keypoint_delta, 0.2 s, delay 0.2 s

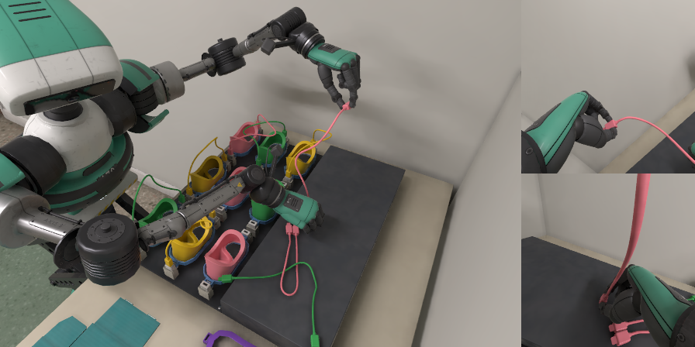R 137 711 602, 35 90 26, 84 -18 -51, 4, tips 15 32 124, 16 58 125, 7 44 72, -10 40 64, -21 39 58. L 189 409 677, 36 87 -34, -63 50 60, 3, tips 15 -34 125, 16 -60 125, 7 -45 63, -10 -43 56, -22 -42 51. Base. Camera 740, 0 67 74, 100 0 0

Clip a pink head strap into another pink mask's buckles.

R497481496504499497497501501t501513496i502488496m500500495r500500496l501501497 L500500500503497497497502503t501487496i502513495m500500500r500500500l500500500 B500500500
